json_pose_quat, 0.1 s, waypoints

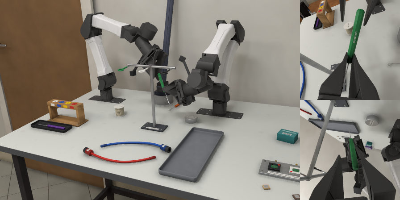R 173 47 980, 41 72 -57, -89 18 -42, 37. L 199 105 942, 7 -90 -43, -87 16 -47, 11. Camera 1342 629 1357, -83 -44 -34, -45 89 -6
{"right": {"position": [0.173, 0.047, 0.980], "rotation": [0.450, -0.628, 0.623, 0.120], "gripper": 0.037}, "left": {"position": [0.199, 0.105, 0.942], "rotation": [0.243, 0.440, -0.722, 0.474], "gripper": 0.011}}

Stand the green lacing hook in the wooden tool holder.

{"right": {"position": [0.178, 0.066, 0.972], "rotation": [0.463, -0.622, 0.620, 0.116], "gripper": 0.032}, "left": {"gripper": 0.001}}
